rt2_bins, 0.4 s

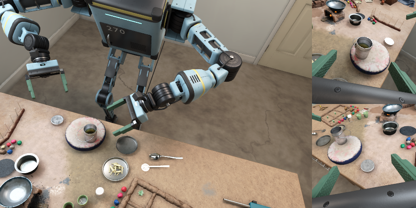R 559 -168 114, 67 55 -50, 64 -77 1, 110. L 611 109 119, 43 -75 -51, -87 -50 0, 110. Camera 1132 264 814, -69 -2 -73, -20 96 17

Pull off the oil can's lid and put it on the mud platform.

1 128 128 128 128 128 128 1 128 128 128 128 128 128 0
